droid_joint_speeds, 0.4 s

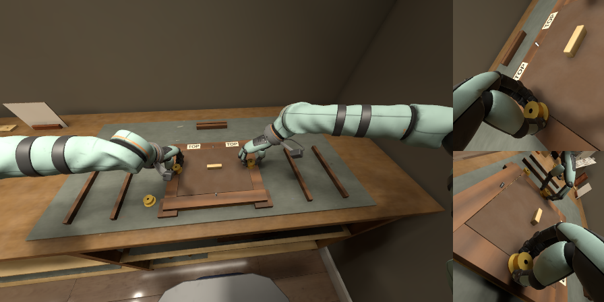R joints 94 69 -88 108 128 -49 -23, 486 -128 55, 0 -2 -100, 14 99 -2, 21, tips 12 22 104, 21 55 105, 5 55 105. L joints 90 67 -82 127 73 -73 92, 484 122 54, -1 1 -100, -94 35 1, 21, tips 14 -22 104, 20 -56 105, 5 -56 105. Torso joints 188. Base. Camera 182 -8 464, 66 -8 -75, -9 -100 2

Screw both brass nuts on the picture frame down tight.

[0.57, 0.04, -0.66, 0.60, -2.16, 0.19, 3.47, 0.93, 0.000, 0.000, 0.000, 0.000, 0.000, 0.000, 0.000, 0.000, 0.000, -0.05, 0.14, 0.05, -0.44, 1.25, 0.95, -3.09, 0.93, 0.000, 0.000, 0.000, 0.000, 0.000, 0.000, 0.000, 0.002, 0.001, -0.005, 0.000, 0.000, 0.000]
